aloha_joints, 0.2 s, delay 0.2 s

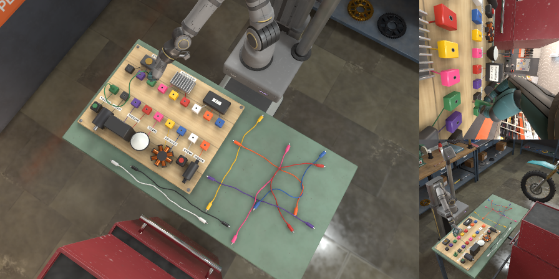R joints -66 -22 -107 127 -2 -4 -81, 407 -310 96, 18 -64 -75, 96 27 0, 2, tips 14 29 104, 13 49 105, 5 38 53. Torso joints 530. Base. Camera 728 174 1159, -20 -12 -97, -53 85 0
[-1.153, -0.388, -1.875, 2.222, -0.033, -0.077, -1.406, 0.03, 0.014, 0.029, 0.104, 0.013, 0.049, 0.105, 0.005, 0.038, 0.053, 0.530, 0.000, 0.000, 0.000]

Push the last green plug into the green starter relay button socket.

[-1.279, -0.458, -2.029, 2.262, -0.019, -0.249, -1.518, 0.01, 0.015, 0.038, 0.101, 0.014, 0.041, 0.103, 0.005, 0.037, 0.053, 0.531, 0.000, 0.000, 0.000]
